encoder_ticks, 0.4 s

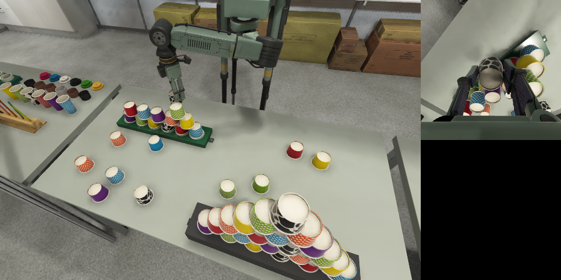R joints -32 107 73 103 -111 -102 -35, 648 -180 981, 0 0 -100, 66 75 0, 50. Torso joints 607. Base. Camera 1234 217 1517, -57 -26 -78, -33 94 -7
1686,3265,2880,3223,784,889,1651,50,607,0,0,2048

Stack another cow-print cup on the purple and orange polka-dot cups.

1748,3260,2879,3144,810,862,1877,50,608,0,0,2048
